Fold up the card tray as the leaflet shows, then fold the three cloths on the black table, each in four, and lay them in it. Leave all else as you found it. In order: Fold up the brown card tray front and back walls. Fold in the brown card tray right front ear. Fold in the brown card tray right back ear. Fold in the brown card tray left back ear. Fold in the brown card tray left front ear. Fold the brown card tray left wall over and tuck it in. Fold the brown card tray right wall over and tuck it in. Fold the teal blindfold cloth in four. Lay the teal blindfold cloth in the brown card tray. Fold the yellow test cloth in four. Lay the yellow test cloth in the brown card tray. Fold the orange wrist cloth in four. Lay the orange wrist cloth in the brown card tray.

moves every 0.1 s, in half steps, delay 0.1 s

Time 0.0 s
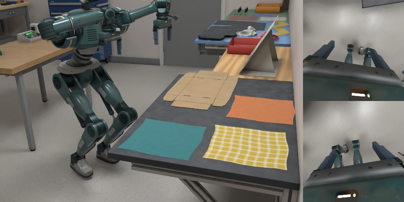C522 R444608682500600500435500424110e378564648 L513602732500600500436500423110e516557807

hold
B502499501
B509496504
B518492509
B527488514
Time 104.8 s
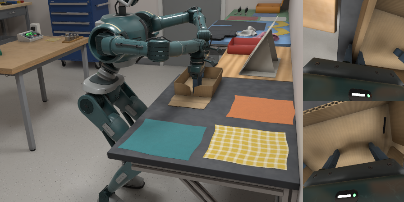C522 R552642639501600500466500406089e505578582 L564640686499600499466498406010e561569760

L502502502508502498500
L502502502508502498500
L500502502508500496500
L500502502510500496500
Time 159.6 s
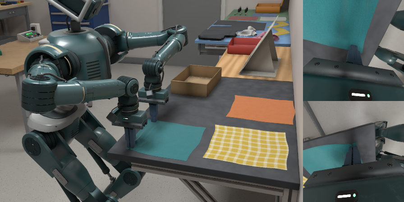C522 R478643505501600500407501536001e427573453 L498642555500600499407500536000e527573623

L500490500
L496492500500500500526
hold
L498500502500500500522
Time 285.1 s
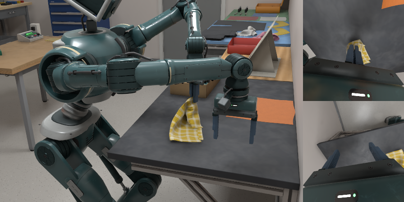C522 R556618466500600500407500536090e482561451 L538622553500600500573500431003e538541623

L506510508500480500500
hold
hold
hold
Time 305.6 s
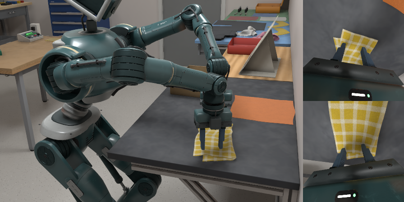C522 R545638491500600500600500509047e485557455 L555637534500600500598500478047e541549600

R488500504500460500500 L502500510
R488500504500462500497 L500500510500502500497
R488500504500462500497 L500500508500500500497e496490504
R488500504500460500500 L500500508e496490502
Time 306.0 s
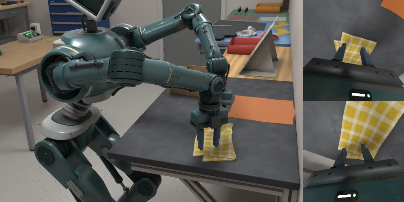C522 R542638492500600500593500537044e483557454 L555637537500600500597500477044e541549602

R490498504502460500500 L500498508e498494506
R490498504500462500500 L500498510500502500500
R488500504500462500500 L500500510
R488500504500462500500 L500500508
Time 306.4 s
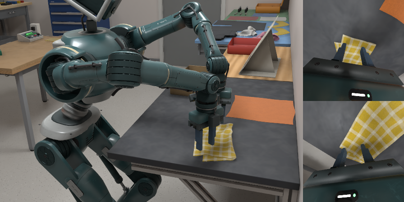C522 R540638493500600500579500562044e482558452 L555637538500600500597500477044e541547603

R488500504500462500500 L500500508
R488498504500460500500 L500498510500502500500
R488498504500462502500 L500498510
R488500504500462502497 L500498508500502500497
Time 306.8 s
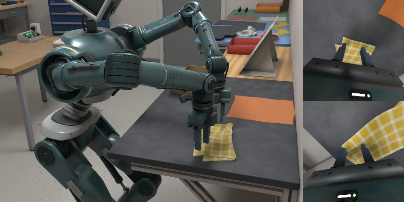C522 R537638494500600500558500582044e481558451 L555637540500600500597500476044e541547605

R488500504500462500500e496496498 L500500508
R490500504500462500500 L500502508
R494506502500470500500 L500508506
R496516502500478500500 L500514504
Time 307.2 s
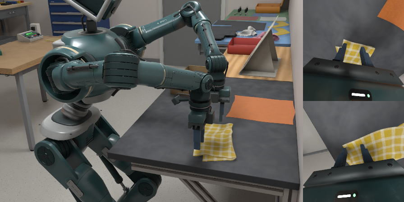C522 R535638495500600500533500594041e480558450 L555637542500600500597500475041e541547607

R498520502502482500500 L500518502
R498518502500482500500 L500518500
R498516500500488500500 L500518500
R498514500 L500514500
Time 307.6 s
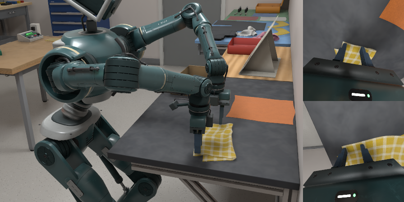C522 R534641495500600500520500598041e481560450 L555640542500600500597500475041e542549607

R500512500 L500512500
R500512500 L500510500
L500510500
hold
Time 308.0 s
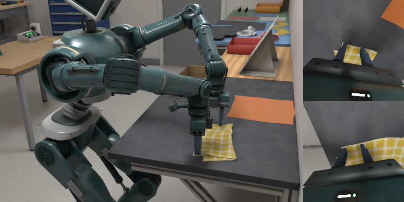C522 R534642495501600500519500598041e481561450 L555642542500600499597500476041e542550606

hold
R500512502500502502495 L504510500502500502495
R500512504500502502490 L506510498502500502490
R502512506 L506510498
R500512506498500502490 L504510500502502502490
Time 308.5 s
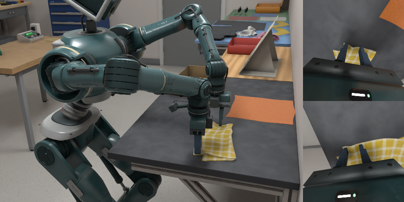C522 R535643496501600501520499598031e481562450 L556642542501600500597499476032e542550606

R500512508498500502490 L506510498500502502490
R500512504498500502494 L504510500500500502494
R500510504 L506508500
R500510504500500502491 L506508500502500502491
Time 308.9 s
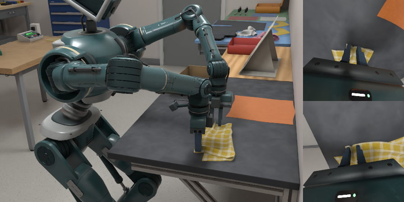C522 R535642498501600500519500598017e482561451 L557642542501600499597499475017e542550606

R500508508 L510506500
R500508508 L510506500
R500506510 L512504500
R500504510500502502495 L510502500
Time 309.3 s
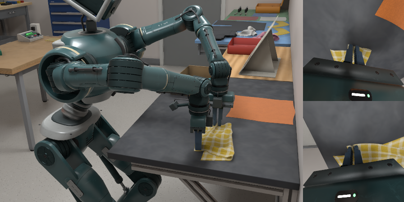C522 R535642499501600500519500598007e483561452 L559642541500600499597500475007e543551605

L506502500502500500495
R500500502 L504498500
R502488500 L502490500
R504472500 L504480500
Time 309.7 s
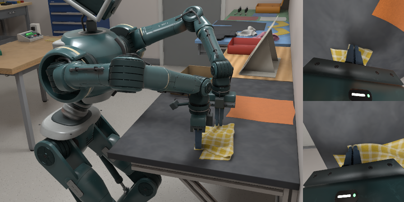C522 R535642500500600500520500598002e483561453 L560642541500600500597500475003e543552605

R510456498 L506470498
R512452496 L508466496e494482502
R510466498 L506476496e496488500
Le498494500
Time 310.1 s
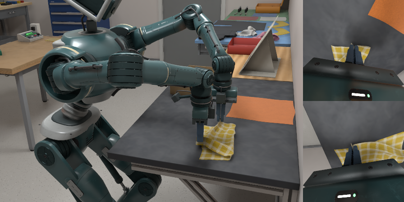C522 R537635500500600500520500598002e483558453 L561636541500600500597500475003e542549606

hold
hold
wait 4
R500502500
hold
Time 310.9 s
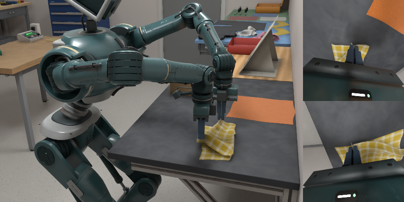C522 R538633500500600500520500598002e483557453 L562635540500600500597500475003e542548606

hold
hold
R514480494500498500500 L506486496500498500500
R530460488 L512472492500496500500
R538452486498498500500 L516464490500496500500
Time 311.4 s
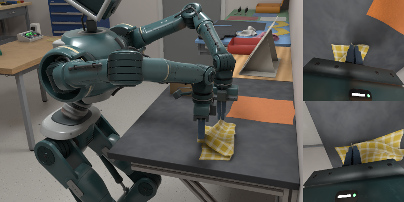C522 R538632499500600500519500598002e483557453 L562634540500600500597500476003e541548605

R538456488498498500500 L514466490500496500500
R544456486500496500500 L516468490500494500500
R548458484 L518472490500494500500
R550460484 L518474490
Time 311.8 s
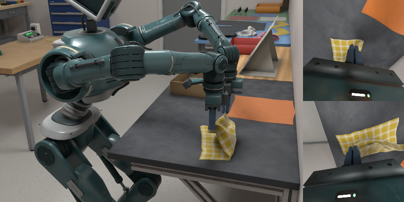C522 R547622496500600500518500598002e485555456 L565627538500600500598500479003e541547604

R548464484498498500500 L516476490500496500500
R546470486498496498500 L516480490500496500500
R542478488500496498500 L516482492500496500500
R540482488500496500500 L514484494
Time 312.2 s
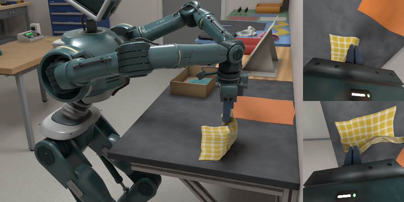C522 R557614493500600500516500599002e489554462 L569621536500600500598500482003e540546602

R538482490500496500500 L512486494500498500500
R524488494500496500500 L508492496
hold
hold
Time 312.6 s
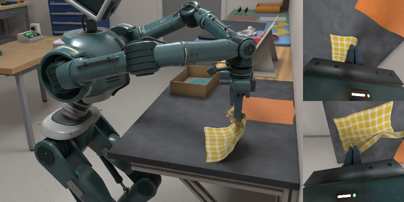C522 R564611491500600500513500599002e493555468 L571619535500600500599500483003e540546601

hold
hold
hold
R490514498 L494508500500498500500e498496498
R480526496500498500500 L488518498e498498496
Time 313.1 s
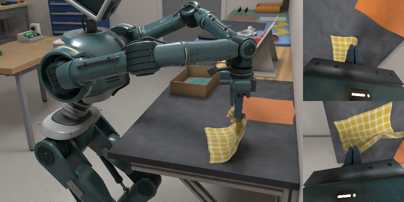C522 R564611490500600500513500599002e493555467 L571619535500600500599500483003e540546601

R474534494 L484524496500498500500e500502496
R474532494500498500500e482500474 L484526496e502504498
R472536494500496500500 L484526498500496500500
R470540496 L480528500
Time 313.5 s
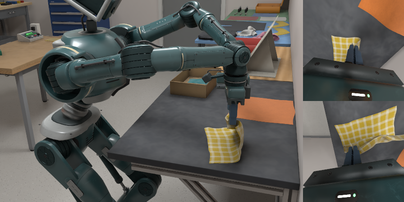C522 R559617490500600500512500599002e490556462 L569623534500600500599500485003e540546600

R468546496500498500500 L480532498
R470542496500498500500 L480532498500498502500
R474540498 L484528500
R480536500500498500500 L488522500500498500500
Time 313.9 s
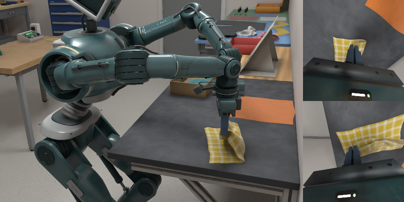C522 R553626489500600500510500600002e486558457 L564629534500600500599500487003e541548600

R482534500 L490520500
R482534500500498500500 L488522500500498500500
R482534500 L488522502
R484532500500498500500 L490520502500498500500
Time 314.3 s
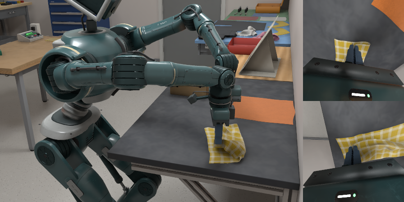C522 R549633489500600500508500600002e485561454 L562634534500600500599500488003e541549599

R490520500 L494512502
hold
hold
L500500500
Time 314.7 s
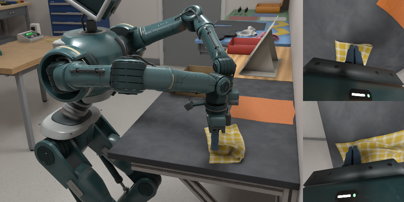C522 R547638489500600500508500600002e484563453 L561637534500600500599500489003e541550599

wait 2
R490494494 L486494494
R482490488 L474490488e490482490
R476490482 L466490484
R478498482 L470496484
R482506486 L480502486
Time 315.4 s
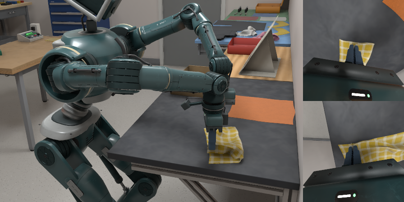C522 R544636487500600500508500600002e481562450 L556636532500600500599500489003e540548598

R488512490 L488510490
R496516498 L496516496
R506518504 L504518504
R512516510 L510518510
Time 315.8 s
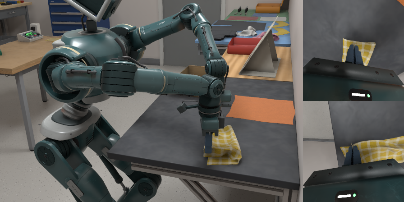C522 R541638485500600500508500600002e479562448 L553637530500600500599500489003e540548595

R514514514 L514516514
R514512514 L516514514
R514510512 L514510512
R510510508e512500512 L508508506
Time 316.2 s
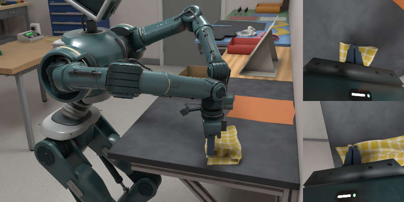C522 R544641487500600500508500600002e482564450 L556641533500600500599500489003e541550597

R504508502 L504508502
R500506500
hold
hold
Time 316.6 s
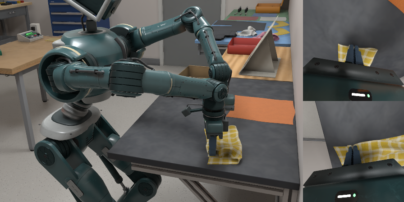C522 R545642488500600500508500600002e484564452 L557642533500600500599500489003e541551597

hold
R498506494500500502510 L494504502500500500510
R498506488500500502518 L490504502500500500518
R498506486 L488504502
R498506488500500500517 L490504500500500500511
